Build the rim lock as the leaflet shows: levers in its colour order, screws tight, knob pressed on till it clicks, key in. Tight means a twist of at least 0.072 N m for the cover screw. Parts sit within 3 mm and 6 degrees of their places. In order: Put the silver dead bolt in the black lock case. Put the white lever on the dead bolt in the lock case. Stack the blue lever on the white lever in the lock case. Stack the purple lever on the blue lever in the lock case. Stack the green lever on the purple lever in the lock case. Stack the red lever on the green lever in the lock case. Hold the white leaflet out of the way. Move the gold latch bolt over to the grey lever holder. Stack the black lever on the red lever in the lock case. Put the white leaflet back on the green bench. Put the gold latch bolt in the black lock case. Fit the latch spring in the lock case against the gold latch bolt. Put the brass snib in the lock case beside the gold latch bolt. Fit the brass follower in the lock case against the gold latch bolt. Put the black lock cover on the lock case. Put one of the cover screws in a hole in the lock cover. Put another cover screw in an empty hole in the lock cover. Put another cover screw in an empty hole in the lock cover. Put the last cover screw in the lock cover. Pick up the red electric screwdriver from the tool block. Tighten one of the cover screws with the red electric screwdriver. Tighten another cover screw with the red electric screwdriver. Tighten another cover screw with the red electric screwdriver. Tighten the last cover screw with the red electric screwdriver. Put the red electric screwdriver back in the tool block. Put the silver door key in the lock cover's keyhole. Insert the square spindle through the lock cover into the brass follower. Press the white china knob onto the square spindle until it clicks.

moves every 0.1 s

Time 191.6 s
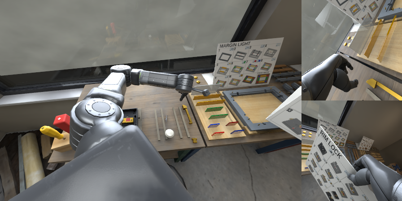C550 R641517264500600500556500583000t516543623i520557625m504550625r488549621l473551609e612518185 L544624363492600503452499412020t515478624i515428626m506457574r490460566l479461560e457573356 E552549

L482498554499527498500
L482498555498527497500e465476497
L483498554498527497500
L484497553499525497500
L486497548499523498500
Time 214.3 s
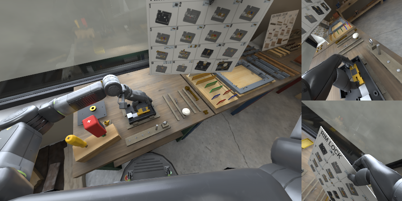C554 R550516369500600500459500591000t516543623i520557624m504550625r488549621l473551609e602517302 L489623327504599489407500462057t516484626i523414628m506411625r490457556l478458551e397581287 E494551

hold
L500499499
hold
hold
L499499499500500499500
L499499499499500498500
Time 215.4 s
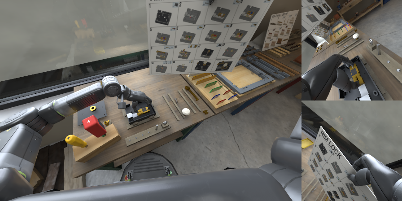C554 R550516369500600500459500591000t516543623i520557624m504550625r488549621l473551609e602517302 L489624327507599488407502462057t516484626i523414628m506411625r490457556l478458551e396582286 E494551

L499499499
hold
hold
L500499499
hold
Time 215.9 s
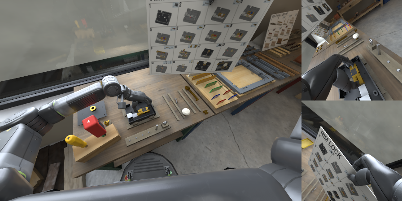C554 R550516369500600500459500591000t516543623i520557624m504550625r488549621l473551609e601517302 L489624327507599488407502462057t516484626i523414628m506411625r490457556l478458551e396582286 E494551

hold
hold
Lt500493499i500500499m500507499r500500501l501501501
Lt499502499i500499498m500505499r500501504l501502505
Lt499509499i501499498m500502500r500502509
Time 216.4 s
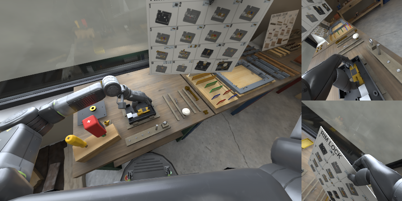C554 R550516369500600500459500591000t516543623i520557624m504550625r488549621l473551609e602517302 L489624327507599488407502462057t516485625i523414627m506411625r490458558l479459553e396582286 E494551

Lt499509499r500502507
Lr500501505l500500502
hold
Ll500500502
hold
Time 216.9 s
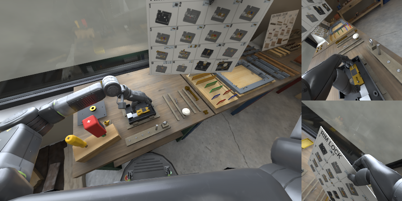C554 R550516369500600500459500591000t516543623i520557624m504550625r488549621l473551609e601517302 L489624327507599488407502462066t515494624i524413626m506412625r490460566l479460558e396582286 E494551

Lm500501500
Ll500501501
Lm501502500
hold
L499496499
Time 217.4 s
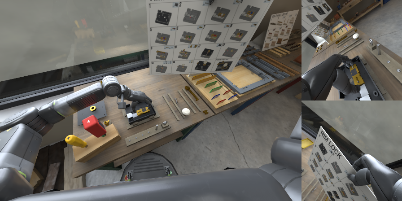C554 R550516369500600500459500591000t516543623i520557624m504550625r488549621l473551609e601517302 L489624327507599488407502462066t515494624i524413626m507412625r490460566l478461559e396582286 E494551

L499492500
L498485501
L497480501m499500500
L493475503500498500500m499499500
L488474504500496500500
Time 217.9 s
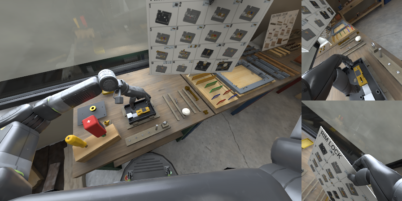C554 R550516369500600500459500591000t516543623i520557624m504550625r488549621l473551609e601517302 L487615329507599488408502461066t515494624i524413626m506413625r490460566l478461559e395579287 E494551

L478475506501491500500
L468479507502487501500
R497498499 L457484509502482502500
R495498499 L451487509501479502500
R491500501500499500500 L446489510501478502500
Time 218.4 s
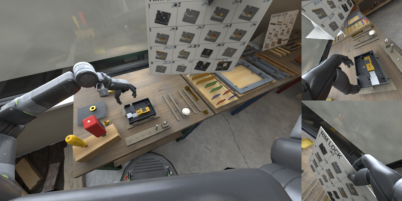C554 R549517369500600500459500591000t516542623i520557624m504550625r488549621l473551609e601517302 L468606333507599493423501436066t515494624i524413626m506413625r490460566l478461559e384572278 E494551

R488501502500498500500 L446489510502478502500
R484501503500497500500 L447490511502478502500e477484472
R482501504501497500500 L447489511502477502500
R478503505501497500500 L447489510501477502500
R474504506500497500500 L447489510501477503500
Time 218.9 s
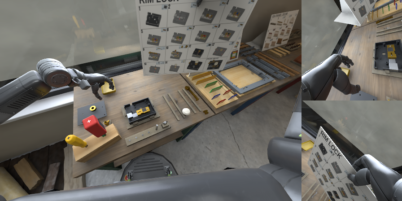C554 R540518372500600500455500589000t516542623i520557624m504550625r488549621l473551609e597516305 L440601339506600498455501411066t515494624i524413626m506413625r490460566l478461559e373565263 E494551

R471505507500496500500 L449490511500478503500
R469505508500495500500 L448489511500478503500
R468506508500495500500 L448489511500477503500
R467506508500495500500e477498509 L448488511501477503500
R469506508501495500500 L455490509501480503500
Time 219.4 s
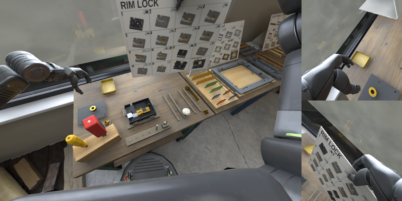C554 R523523376500600500447501585000t516543623i520557624m504550625r488549621l473551609e585516311 L413596345502600500494500400066t515494624i524413626m506413625r490460566l478461559e369561255 E494551

R470505507501496500500 L462491507500483502500
R472508507500496500500 L473493505500488502500
R475510507500496501500 L483495503500492502500
R479515506501497501500 L492497501500496501500
R483517504501497500500
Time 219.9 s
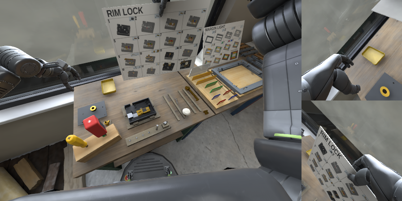C554 R509529380500600500441500581000t516543623i520557624m504550625r488549621l473551609e575518315 L402594348500600500511500401066t515494624i524413626m506413625r490460566l478461559e369559254 E494551

R487520502 L501498499
R490522501500498500500
R494524501e503512503
R498525500e507513502
R500523499e507511502
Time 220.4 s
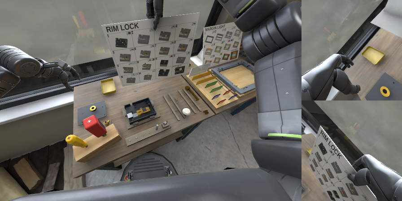C554 R505542381500600500439500580000t516543623i520557624m504550625r488549621l473551609e575524317 L402594348500600500510500401066t515494624i524413626m506413625r490460566l478461559e369559254 E494551

R501520499
R501516499
R501513499
R501508499
R501505499
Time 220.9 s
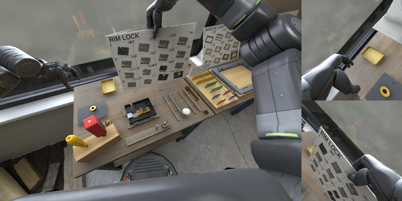C554 R505550382500600500439500580000t516543623i520557624m504550625r488549621l473551609e578529318 L402594348500600500510500401066t515494624i524413626m506413625r490460566l478461559e369559254 E494551

hold
hold
hold
hold
hold
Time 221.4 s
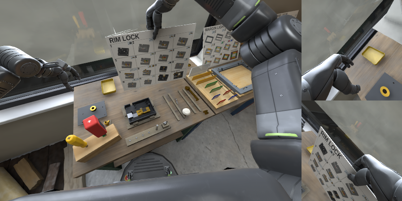C554 R505551382500600500439500580000t516543623i520557624m504550625r488549621l473551609e578529318 L402594348500600500510500401066t515494624i524413626m506413625r490460566l478461559e369559254 E494551

hold
hold
R502498499 L502498499
hold
hold
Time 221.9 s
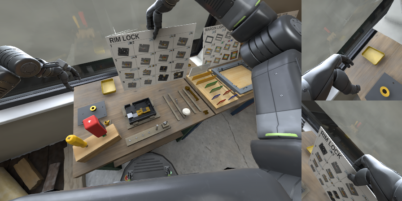C554 R505550382500600500439500580000t516543623i520557624m504550625r488549621l473551609e578529318 L402594348500600500510500401066t515494624i524413626m506413625r490460566l478461559e369559254 E494551

hold
R501498498500499500500
R501499498
R500501499500497500500
R500503499500495500500
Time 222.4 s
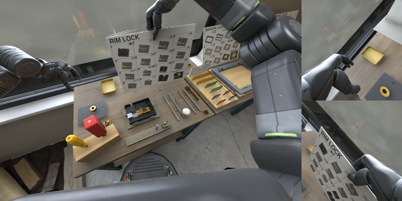C554 R504551382500600500437501578000t516543623i520557624m504550625r488549621l473551609e578530318 L402594348500600500510500401066t515494624i524413626m506413625r490460566l478461559e369559254 E494551

R499506499500494501500
R499507499501494501500
R499509498501494500500
R500509498500494500500
R500512498500495500500
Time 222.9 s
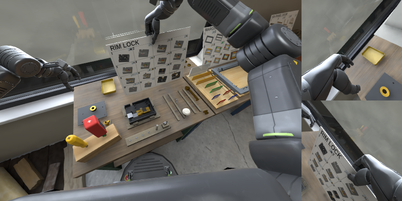C554 R503557381500600500429500570000t516543623i520557624m504550625r488549621l473551609e579534319 L402594348500600500510500401066t515494624i524413626m506413625r490460566l478461559e369559254 E494551

R500512499500497500500
R500513499t495533481m502481486
R501513499
R502513499
R501512499
